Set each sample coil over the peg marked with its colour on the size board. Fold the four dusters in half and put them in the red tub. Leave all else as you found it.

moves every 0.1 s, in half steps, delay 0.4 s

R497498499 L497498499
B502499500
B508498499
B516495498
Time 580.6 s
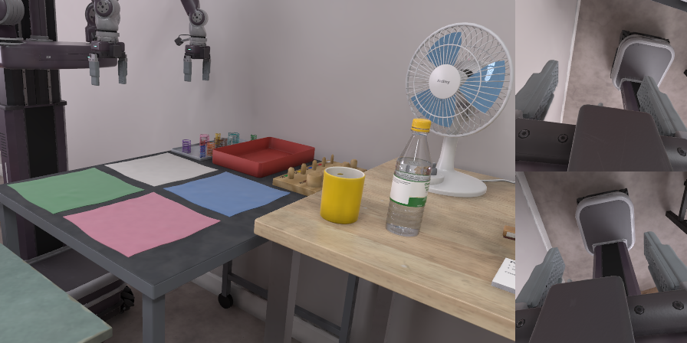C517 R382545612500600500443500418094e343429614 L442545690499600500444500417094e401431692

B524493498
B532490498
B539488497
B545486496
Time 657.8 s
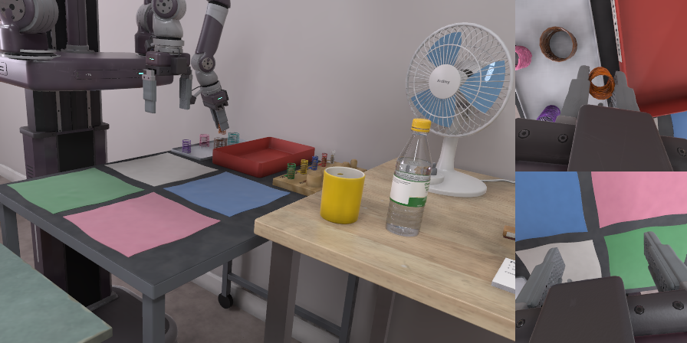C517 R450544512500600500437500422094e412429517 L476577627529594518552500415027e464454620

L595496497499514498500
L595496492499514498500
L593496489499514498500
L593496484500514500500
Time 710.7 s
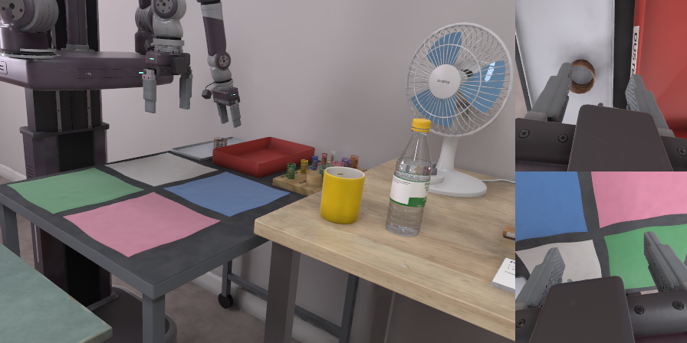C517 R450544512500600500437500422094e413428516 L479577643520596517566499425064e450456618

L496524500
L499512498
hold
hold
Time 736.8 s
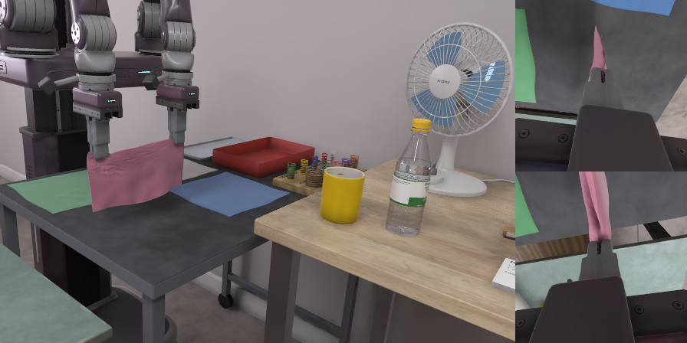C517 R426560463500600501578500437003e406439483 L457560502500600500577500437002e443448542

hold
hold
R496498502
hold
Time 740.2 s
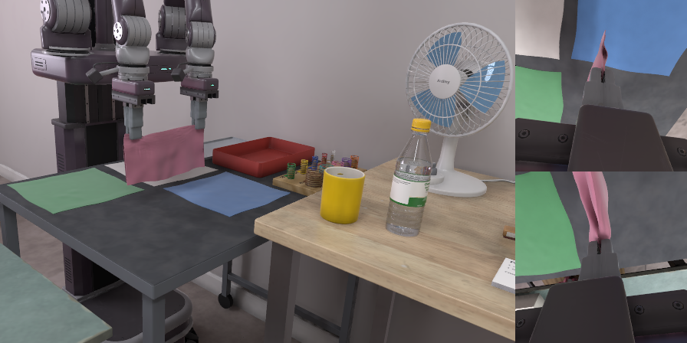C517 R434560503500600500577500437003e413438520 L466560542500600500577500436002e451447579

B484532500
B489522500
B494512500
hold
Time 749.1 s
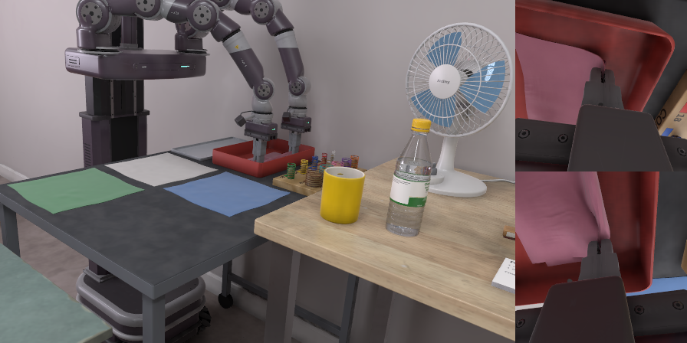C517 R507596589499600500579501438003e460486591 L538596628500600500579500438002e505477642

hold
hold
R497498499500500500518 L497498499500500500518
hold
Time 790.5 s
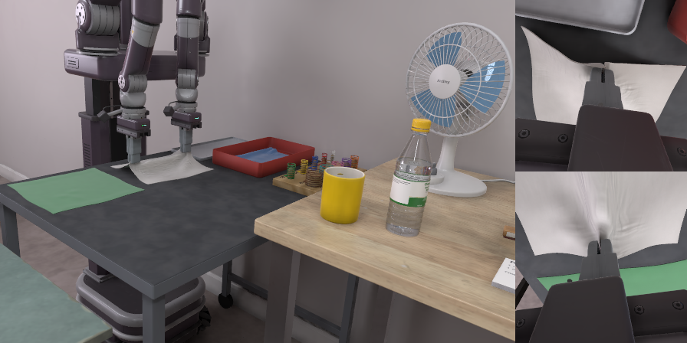C517 R415592563500600500578500437002e429467549 L447592602500600500577500437002e445466619

R515450490 L517450489
R522452486 L521452487
R526454485 L524456486
R529458481 L529458483
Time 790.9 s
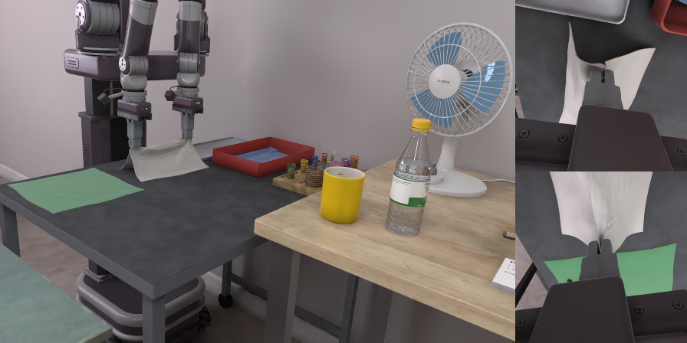C517 R416580562500600500578500437002e425454553 L448580601500600500577500437002e445456623

R530460480 L532460479
R532462479 L532462479
R532464479 L531462482
R529468481 L528466484
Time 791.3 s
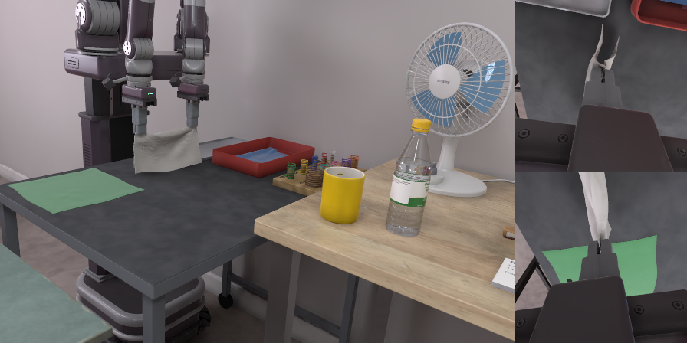C517 R421569559500600500578500437002e421442558 L453569598500600500577500437002e447449627

R523470484 L524472486
R517476489 L519478488
R512484494 L513484491
R507490496 L506492499
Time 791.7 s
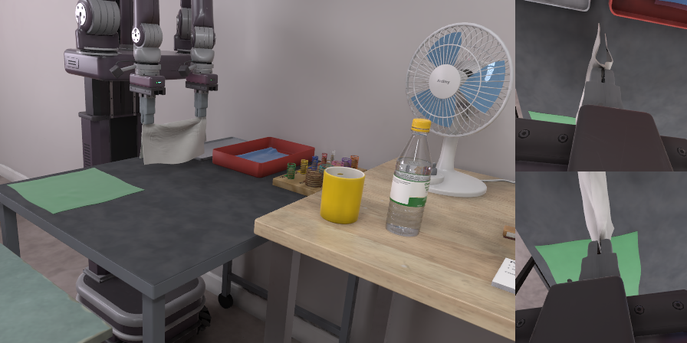C517 R428561554500600501578501437002e419435562 L460561593500600500577500437002e450444629

R502496499498500501500 L501496502
hold
hold
hold
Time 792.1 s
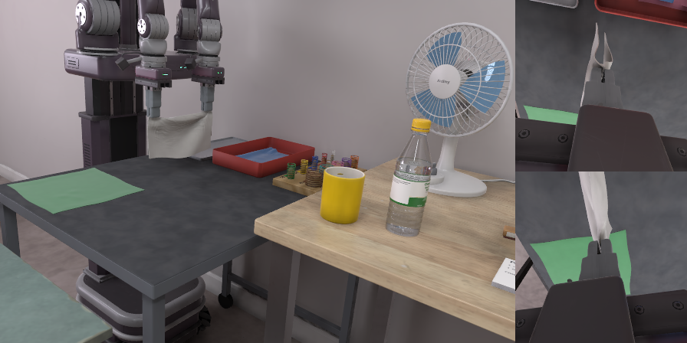C517 R433556551500600501578500437002e417432564 L465556590500600500577500437002e452443630

hold
R496500502
hold
hold
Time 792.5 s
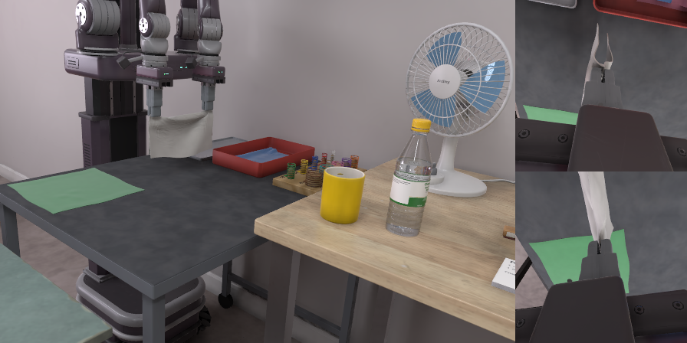C517 R433556550500600500578500437002e417431564 L465556590500600500577500437002e452443630

hold
hold
hold
hold
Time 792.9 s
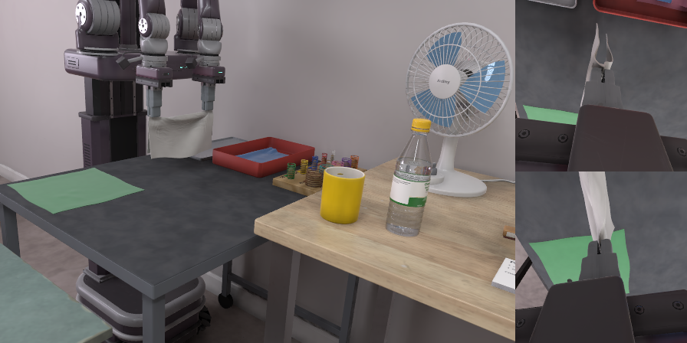C517 R433556550500600500578500437002e417432564 L465556590500600500577500437002e452443630

hold
hold
hold
hold
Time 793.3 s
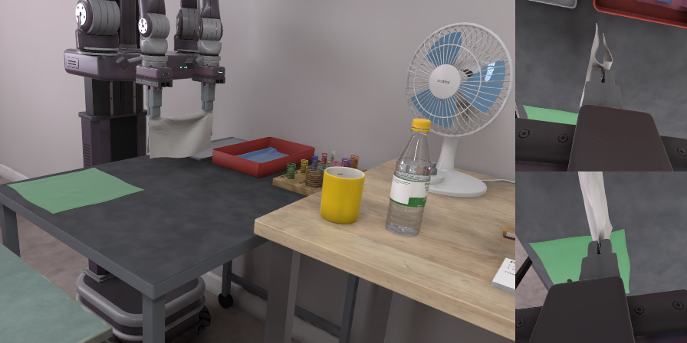C517 R433556550500600500578500437002e417432564 L465556590500600500577500437002e452443630

hold
hold
R502498508 L504498507
R507498514 L509498513
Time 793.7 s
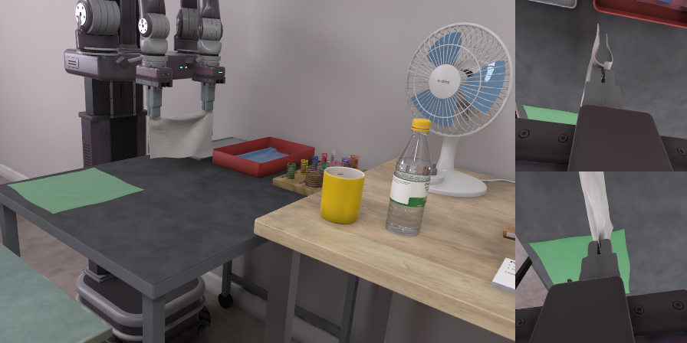C517 R433556550500600500578500437002e417432564 L465556590500600500577500437002e452443630

R514496520 L514498520
R519496524 L519496524
R524496530 L524496530
R529496535 L527498536
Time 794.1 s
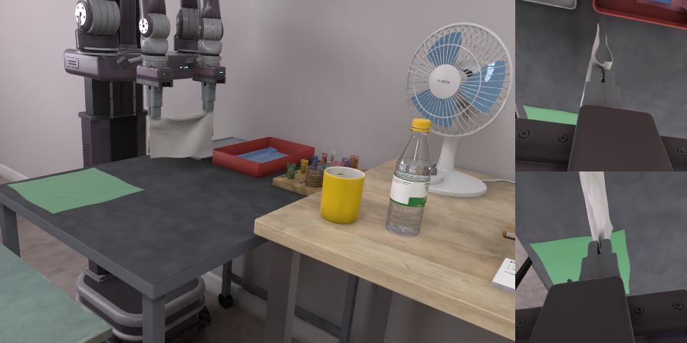C517 R433556551500600500578500437002e417432565 L466556590500600500577500437002e452442630

R533498539 L534498541
R539498545 L540498547
R545498553 L544498552
R549498558 L547498557
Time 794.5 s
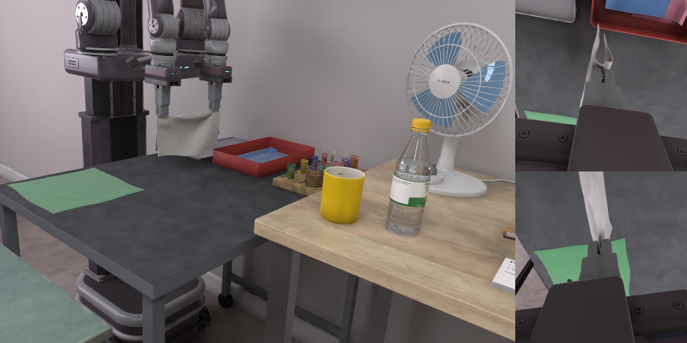C517 R438556557499600500578500437002e420431568 L470555596500600500577500437002e454441633

R552498559 L549498561
R550498560 L550498560501498497500
R550498560501498497500 L550500560
R549498558 L549498558
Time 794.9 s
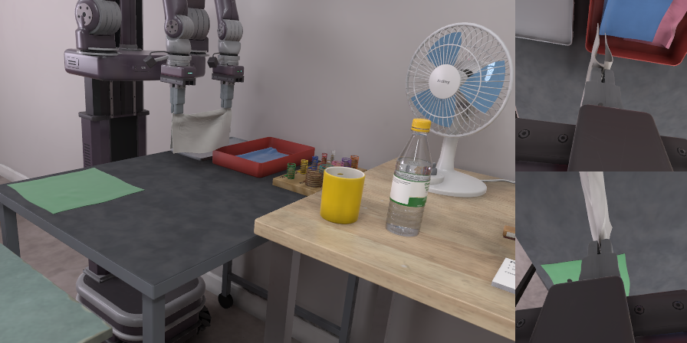C517 R447555567499600500578500437002e425432575 L479555606499600500577500437002e458440638

R549498558 L548498559
R549498558 L548498559
R550498560 L549498558504498498500
R549498558 L549498558
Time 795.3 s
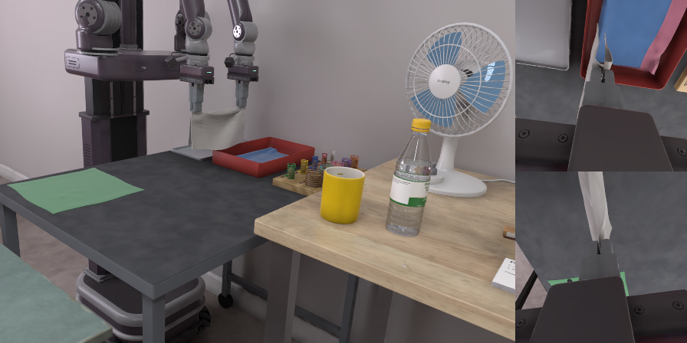C517 R459555579500600499578500438002e430434584 L491555619500600499578500437002e464439644

R546500551 L545498553
R541498546502498499500 L540498547
R534498541 L536498540
R530498537 L530498537
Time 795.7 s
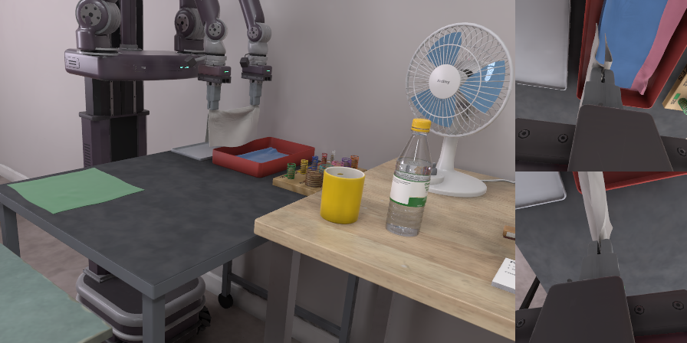C517 R470555592500600499578500438002e435436593 L502555631500600500578500438002e469439650

R523498529 L523498529
R518498522500500500500 L519498524
R513498518 L513498518
R508498512 L508498512
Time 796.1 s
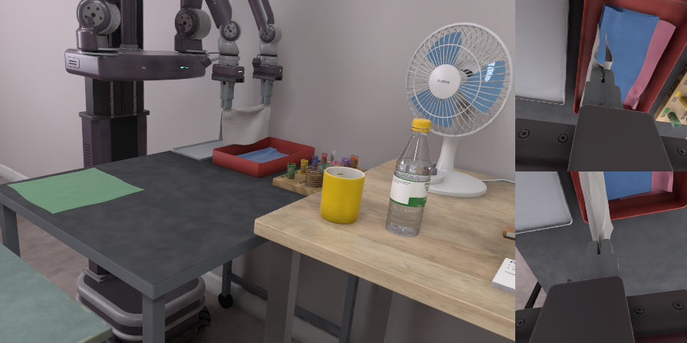C517 R479555602500600500579500438002e439440599 L510555641500600500578500438002e474439655

R503498505 L503496505
hold
hold
hold
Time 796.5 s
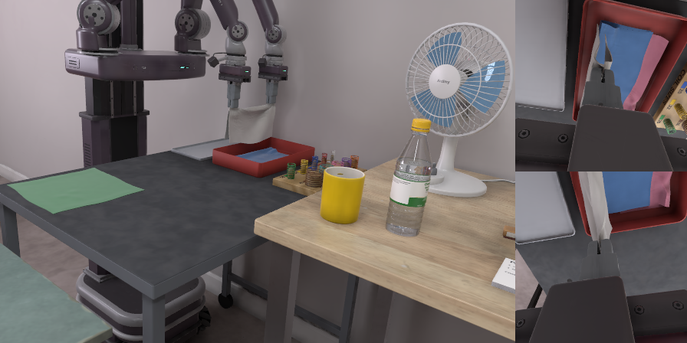C517 R484555607499600500579500438002e441442602 L515555646500600500578500438002e477440658

hold
hold
R496498497 L496498497
hold
L496498500
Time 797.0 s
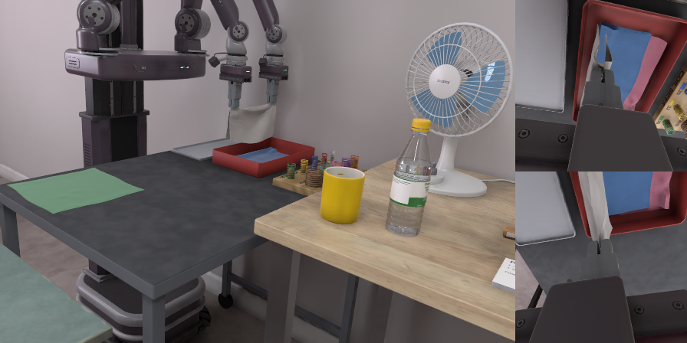C517 R484555607500600500579500438002e442442602 L515555647500600500578500438002e477440658

hold
hold
hold
hold
hold
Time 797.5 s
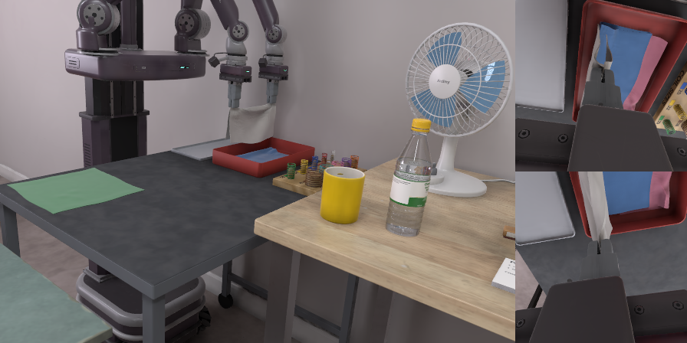C517 R484555607500600500579500438002e442442602 L515555647500600500578500438002e477440658

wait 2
R497500499 L497500499
R496508500 L496508500
R495518503 L495516503
R493526504 L495526503
R493532504 L493532504
R495538503 L493536504
R496540500 L497540499
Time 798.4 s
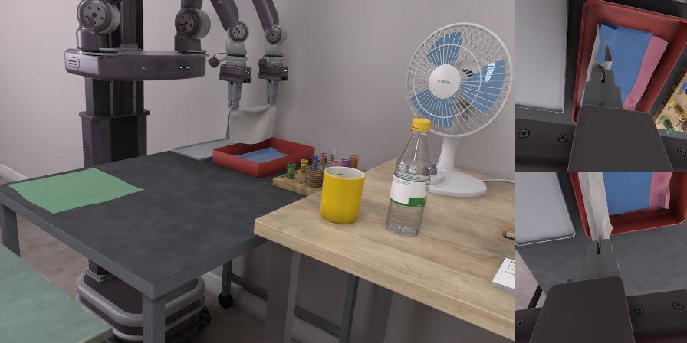C517 R484556607500600500579500438002e442443602 L515556647500600500578500438002e477441658

R505538493 L505538493
R514534484 L515532486
R523526479 L523524479
R528518475 L528518475
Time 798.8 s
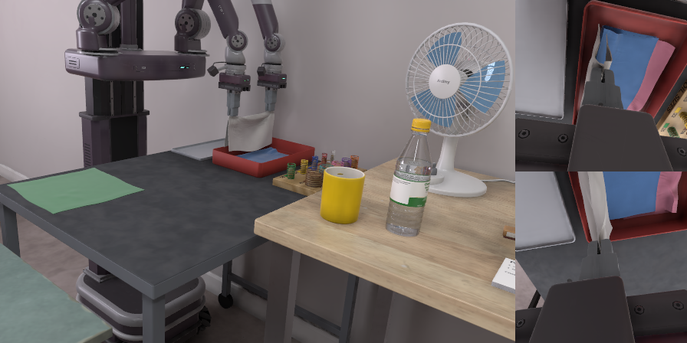C517 R483564608499600500579501438002e445448603 L514563647500600500578500438002e481445657

R529514474 L528516475
R529516474 L529516477
R528520475 L529518477
R527522478 L528522475
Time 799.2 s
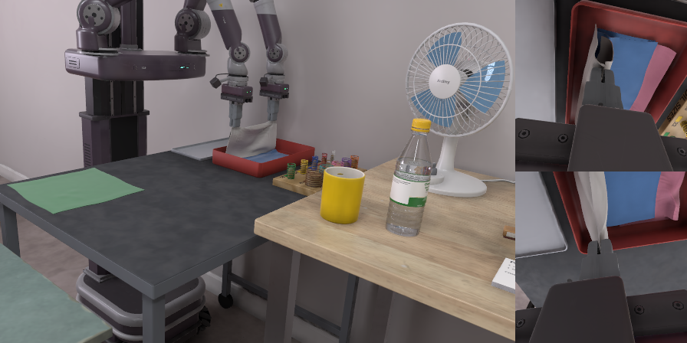C517 R486571605499600500579501438002e449455602 L518571644500600500579501438002e486452654

R527524478 L527524478
R525526478 L525524478
R523526479 L523524479
R522526478 L521526480
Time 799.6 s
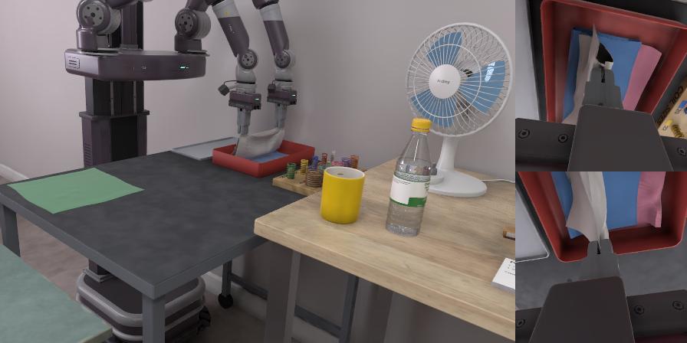C517 R493576600499600500579501438002e453461598 L524576639500600501579501438002e491458651

R520528478 L523528479
R521530480 L521530480
R521532480 L521530480
R521530483 L521530483
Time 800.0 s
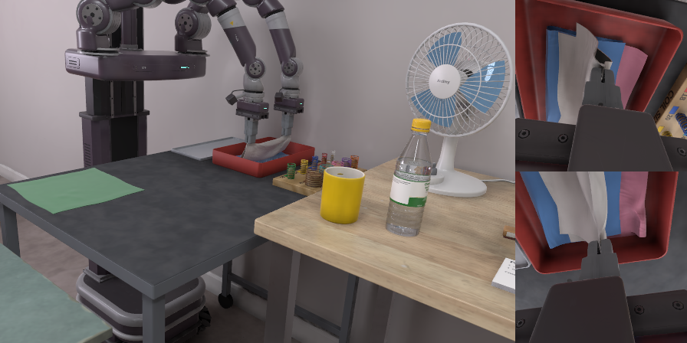C517 R500582595499600500579501438002e456469595 L531582634500600501579501438002e496465647

R517528485 L517526485
R513524487 L513522487
R508518489 L511518490
R507512492 L507512492
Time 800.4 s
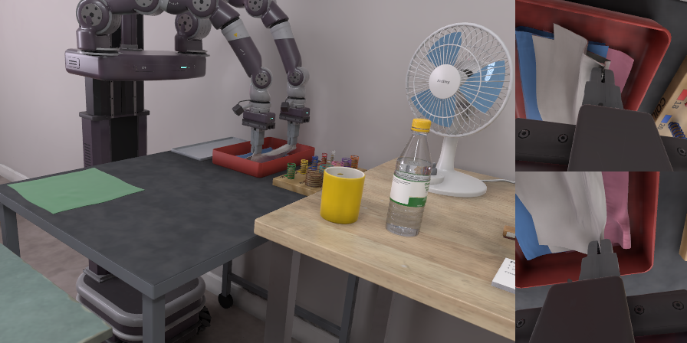C517 R505589590499600500579501438002e459479592 L536589630500600501578501438002e500473644

L503504496
R499500498
hold
hold
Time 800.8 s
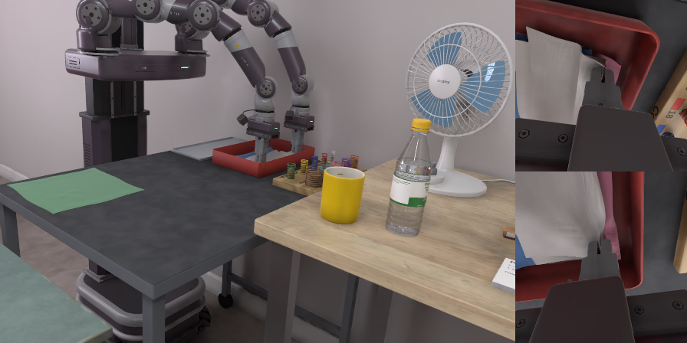C517 R509595588499600500579501438002e460487590 L540595627500600501578501438002e502480642

R497498499500500500518 L497498499500500500518
hold
hold
hold
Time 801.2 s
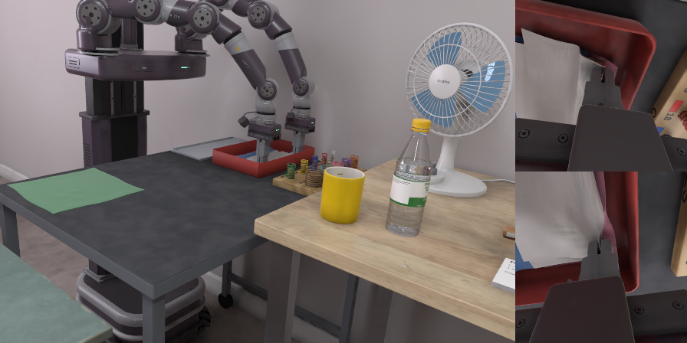C517 R509596587500600500579500438002e460488590 L540596627500600500578500438002e502481642

R496496502
R498492501 L499492498
R501486497 L501484497
R500474496 L501474497
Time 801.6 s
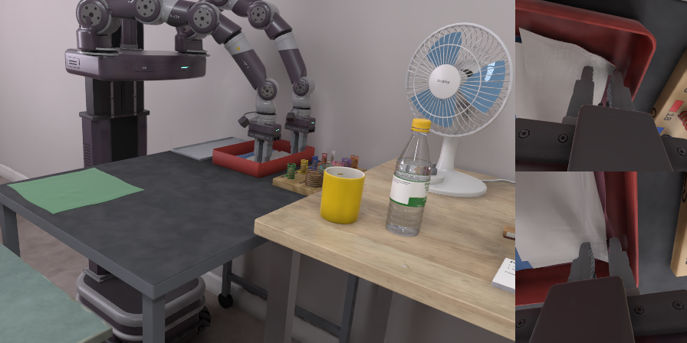C517 R510596587500600500579500438020e460489590 L540596626500600500578500438020e502481642

R499464498 L499464498
R496452502 L496452500
R493444504 L491444505
R491446505 L491448505
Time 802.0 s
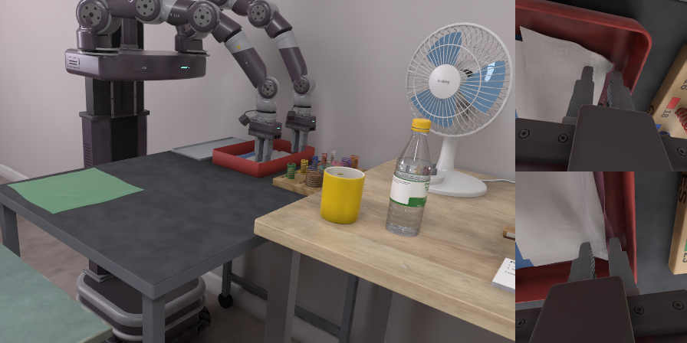C517 R510594587500600500579500438020e460488590 L541594626500600500578500438020e502480642

R491458505 L491458505
R494476501 L495474503
hold
hold
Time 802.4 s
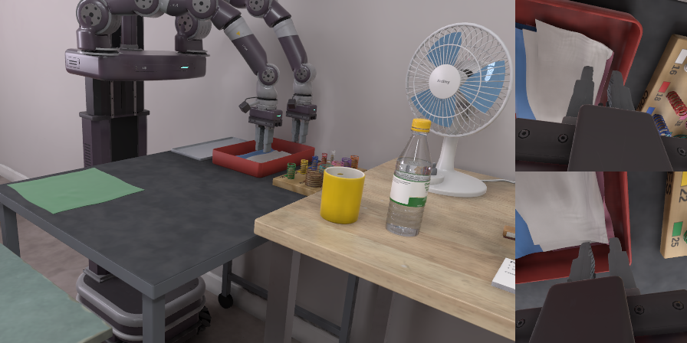C517 R509583587500600500579500438020e459479590 L540583626500600500578500438020e500472643

hold
B500499500
B497491500
B493477500
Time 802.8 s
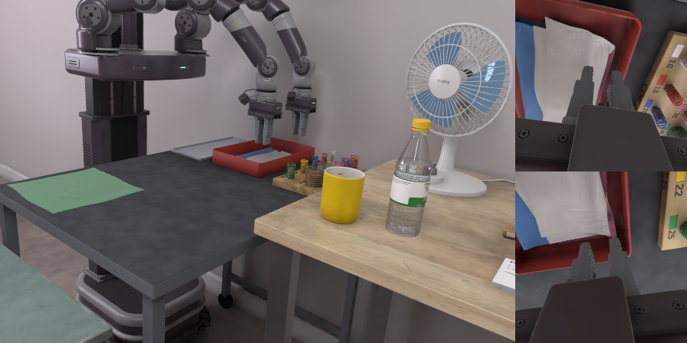C517 R509579587500600500579500438020e458474590 L540579627500600500578500438020e499467644

B489463500
B487454500
B486452500
B488459500
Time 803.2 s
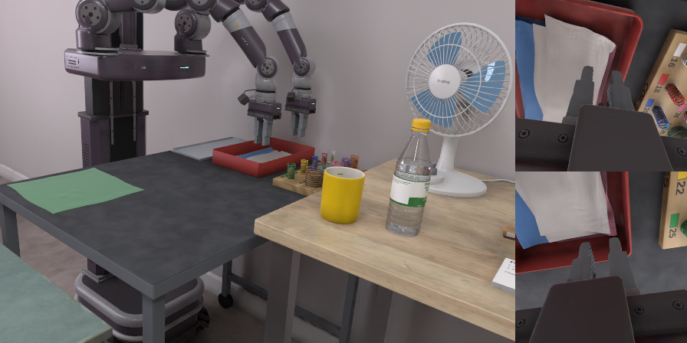C517 R507579586499600500579501438020e457474589 L538580626499600500579501438020e497467643

B492472500
B496487500
hold
hold
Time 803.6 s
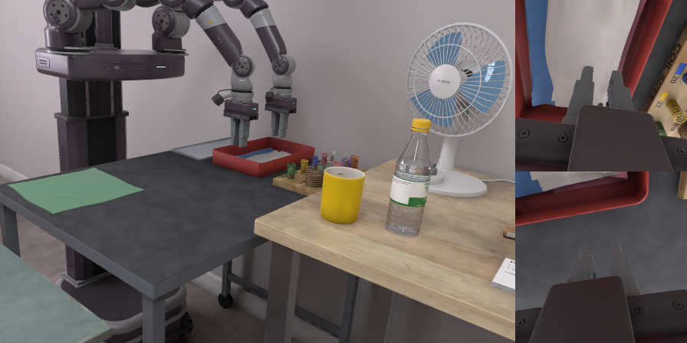C517 R489579573500600501579500438020e441473578 L520578613500600501578500438020e481467632

hold
hold
hold
hold
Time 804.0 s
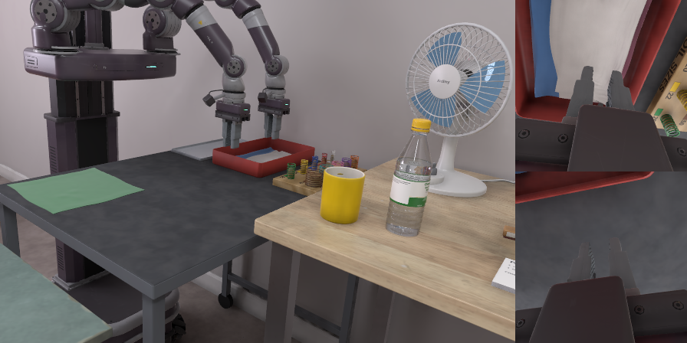C517 R486579571500600500579500438020e435474574 L517579610500600500578500438020e475468627

hold
hold
R485498492 L485498492
R469498482500500500503 L469498482500500500503
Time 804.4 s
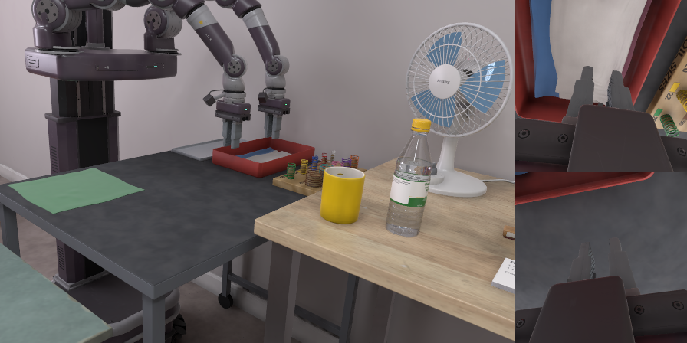C517 R485579571500600500579500438020e435473574 L516579610500600501578500438020e475467627

R453498474 L453496474
R442498469 L442496469500500500503
R428498460 L428498460
R417498455500500500503 L416500453
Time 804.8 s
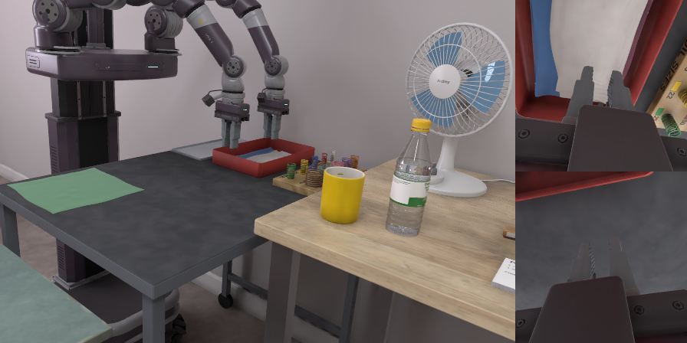C517 R484579570500600500579500438020e434473573 L515579609500600500578500438020e475467627

R413498452 L412500450
R413500452 L412498450500502500504
R410500451 L412498450
R410498451501502502504 L412500450498500501500
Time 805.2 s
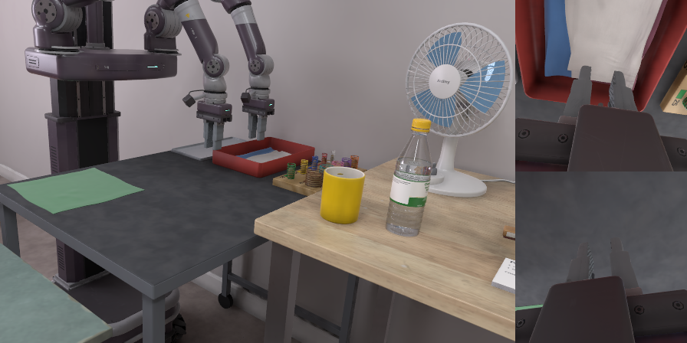C517 R470579562500600500579500438026e431465569 L501579601500600501578500438024e469464622

R413498452 L410500451
R413500452 L412498450499500503504
R412500450 L412500450
R412500450498500501504 L412500450
